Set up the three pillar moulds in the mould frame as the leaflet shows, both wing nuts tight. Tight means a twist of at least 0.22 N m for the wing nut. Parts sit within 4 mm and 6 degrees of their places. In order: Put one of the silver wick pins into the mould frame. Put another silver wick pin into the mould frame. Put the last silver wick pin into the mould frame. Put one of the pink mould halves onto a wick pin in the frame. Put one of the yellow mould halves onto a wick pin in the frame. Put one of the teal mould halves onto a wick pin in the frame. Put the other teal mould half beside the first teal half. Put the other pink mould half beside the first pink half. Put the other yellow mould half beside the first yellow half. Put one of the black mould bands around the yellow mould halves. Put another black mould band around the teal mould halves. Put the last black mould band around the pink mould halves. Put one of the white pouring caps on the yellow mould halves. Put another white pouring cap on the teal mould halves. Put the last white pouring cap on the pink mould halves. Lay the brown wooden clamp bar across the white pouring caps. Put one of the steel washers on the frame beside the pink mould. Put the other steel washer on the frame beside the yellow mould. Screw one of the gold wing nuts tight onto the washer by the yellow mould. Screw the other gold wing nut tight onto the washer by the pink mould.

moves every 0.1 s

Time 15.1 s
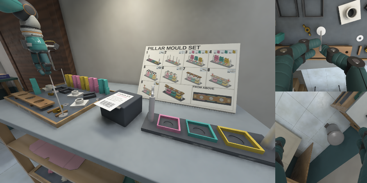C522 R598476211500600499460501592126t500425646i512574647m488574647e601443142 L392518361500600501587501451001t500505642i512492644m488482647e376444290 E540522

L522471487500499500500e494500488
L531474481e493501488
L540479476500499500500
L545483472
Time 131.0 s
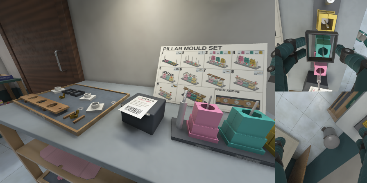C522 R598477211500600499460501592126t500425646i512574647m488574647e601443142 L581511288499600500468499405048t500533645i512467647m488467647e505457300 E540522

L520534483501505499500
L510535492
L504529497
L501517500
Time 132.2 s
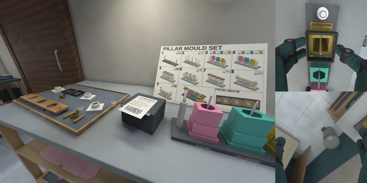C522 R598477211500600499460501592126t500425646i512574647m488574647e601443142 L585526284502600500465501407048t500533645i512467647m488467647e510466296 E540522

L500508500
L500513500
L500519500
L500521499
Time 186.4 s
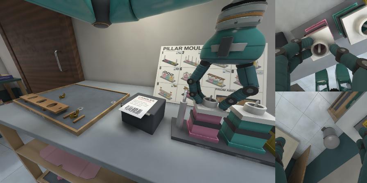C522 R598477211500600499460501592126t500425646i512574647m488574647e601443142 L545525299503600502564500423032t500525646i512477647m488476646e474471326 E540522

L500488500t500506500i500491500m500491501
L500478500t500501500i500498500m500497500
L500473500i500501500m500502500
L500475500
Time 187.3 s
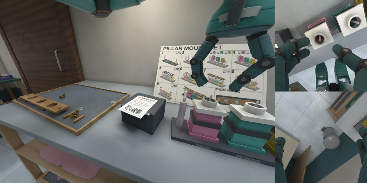C522 R598477211500600499460501592126t500425646i512574647m488574647e601443142 L545514298503600502564500423041t500529646i512472647m488472647e474465325 E540522

Lt500513503i500487503m500487503
Lt500528504i500475503m500472503
Lt500540500i500462500m500461500
Li500465497m500470498
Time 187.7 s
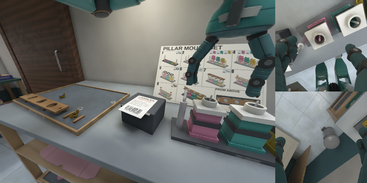C522 R598477211500600499460501592126t500425646i512574647m488574647e601443142 L545514298503600502564500423104t500562650i512442650m488440650e474465325 E540522

Lt500519496m500479496
Lt500510496
Li500497499
Lt500502499
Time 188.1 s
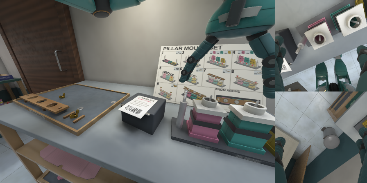C522 R598477211500600499460501592126t500425646i512574647m488574647e601443142 L545514298503600502564500423126t500575645i512426647m488427647e474465325 E540522

B499502500
B497509500
B494517500
B491524500
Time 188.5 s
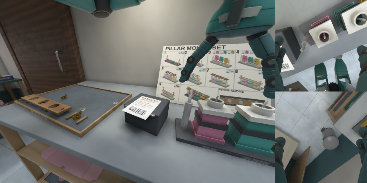C522 R598477211500600499460500592126t500425646i512574647m488574647e602443142 L545514298502600502564500423126t500575645i512426647m488426647e475465325 E540522

L497499502 B490526500
B491523500
B494517500
B497508500
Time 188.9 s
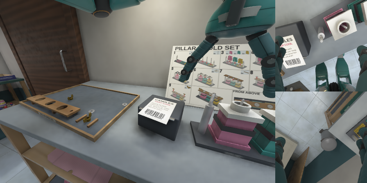C522 R598477211500600499460501592126t500425646i512574647m488574647e602443142 L545513299503600501564499423126t500575645i512426647m488426647e475465325 E540522

hold
hold
hold
hold
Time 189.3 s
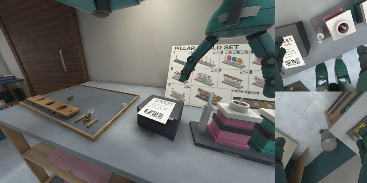C522 R598477211500600499460501592126t500425646i512574647m488574647e601443142 L545514299502600502564500423126t500575645i512426647m488426647e474465326 E540522

hold
L500500500
hold
hold
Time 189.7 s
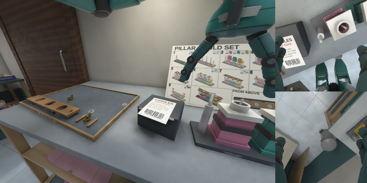C522 R598477211500600499460501592126t500425646i512574647m488574647e601443142 L545514299502600502564500423126t500575645i512426647m488426647e474465325 E540522

hold
L492499502500497500500t500497500i500502500m500502500
L482498504500493500500t500489500i500511500m500511500
L467502508499486500500t500488500i500511500m500511500
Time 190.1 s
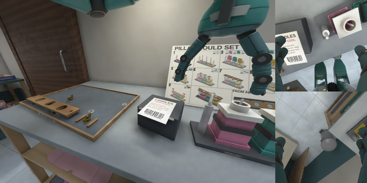C522 R598477211500600499460501592126t500425646i512574647m488574647e601443142 L539513300503600502569499428118t500568646i512433647m488433647e471464327 E540522

L453507512499480500500t500489499i500511499m500510499
L443510515499477501500t500492499i500510499m500510499
L439511516498475501500t500494500i500511500m500511500
L438511516498474501500t500495500i500512500m500512500
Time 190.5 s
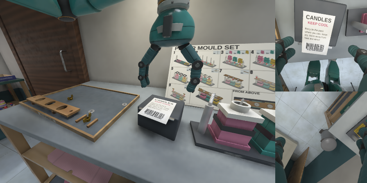C522 R598477211500600499460501592126t500425646i512574647m488574647e601443142 L514518307502600501591498458095t500558645i512446647m488446647e447465332 E540522

L438511516499474501500t500495500i500512499m500512499
L438512516499475501500t500493500i500512495m500512495
L438512516499475501500t500492500i500512489m500512490
L439512516499474501500t500491500i500506493m500506493
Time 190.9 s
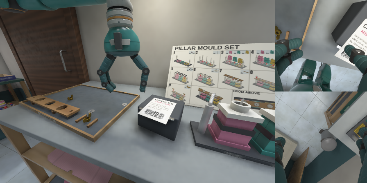C522 R598477211500600499460500592126t500425646i512574647m488574647e601443142 L487523314502600500600498496071t500550645i512462640m488462640e416462327 E540522

L438512517499474501500t500491496i500504493m500505493
L438511517499475502500t500491493i500503495m500504494
L438511516499475502500t500491489
L438512516499474501500t500495493
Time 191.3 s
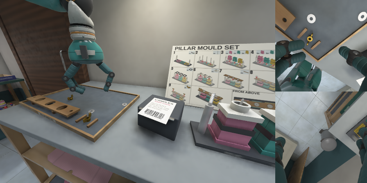C522 R598477211500600499460500592126t500425646i512574647m488574647e601443142 L460528322500600498594500535055t500538637i512466634m488467633e391450311 E540522

L438512517499474501500t500496494
L438512517499475502500t500498496e480475463
L438512516500475502500t500499502i500502500m500501500e486481468
L438512516500474501500t500501502i500500499m500499500e490483473
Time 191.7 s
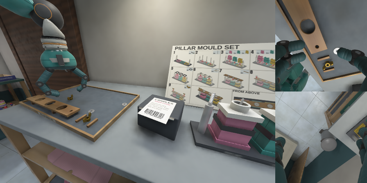C522 R598477211500600499460501592126t500425646i512574647m488574647e601443142 L432534329500600497573502568052t500536634i512467633m488467633e382438294 E540522

L439512516500475502500t500499500i500501500m500501500e495487481
L443512515500477502500t500499497i500499500m500499500e497492488
L451512512500480502500e499497494
L467510509500487501500
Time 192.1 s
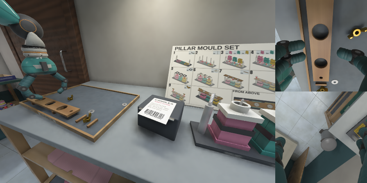C522 R598477211500600499460501592126t500425646i512574647m488574647e601443142 L409539336499600496547504588052t500535632i512466633m488466633e380434288 E540522

L483509504500493501500
L493505502
hold
hold
hold
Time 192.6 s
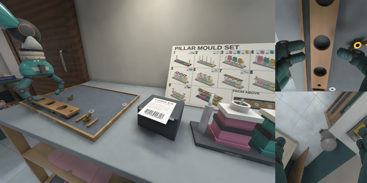C522 R598477211500600499460501592126t500425646i512574647m488574647e601443142 L406541337499600496543504590052t500535632i512466633m488466633e380434289 E540522

hold
L501509499501500499500
L500519499503500499500
L500521500
